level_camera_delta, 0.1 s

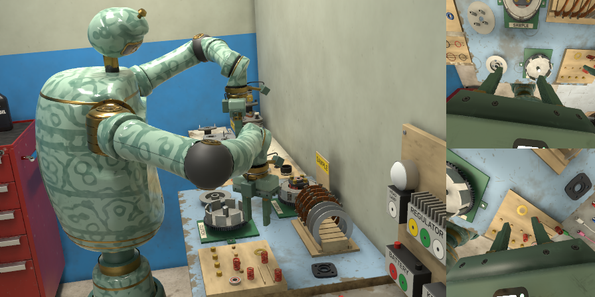R 46 561 1129, -1 100 1, 82 1 -58, 44. L 18 420 1405, 0 100 -1, -5 -1 -100, 72. Base. Camera 1519, -2 31 95, 100 7 0

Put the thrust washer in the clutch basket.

R500534500501517500500 L523529543501512500500 B500500500
